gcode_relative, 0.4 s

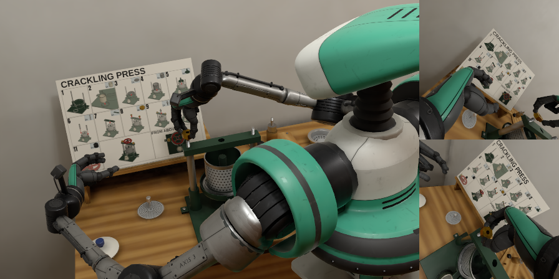R 543 103 285, 0 -1 -100, 98 18 0, 25, tips 15 26 124, 24 65 125, 6 67 126, -10 43 56, -22 42 51. L 589 330 251, 16 -98 -14, -99 -17 0, 53, tips 14 -13 125, 23 -80 126, 6 -81 126, -10 -40 66, -21 -39 60. Base. Camera -428 589 977, 72 -41 -56, -54 -84 -7

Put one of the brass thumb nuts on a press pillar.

T1 G91 G1 X-2.1 Y2.0 Z-6.9 A0.0 B0.0 C0.0 S10.1
T2 G91 G1 X0.0 Y0.0 Z0.0 A0.0 B0.0 C0.0 S53.0
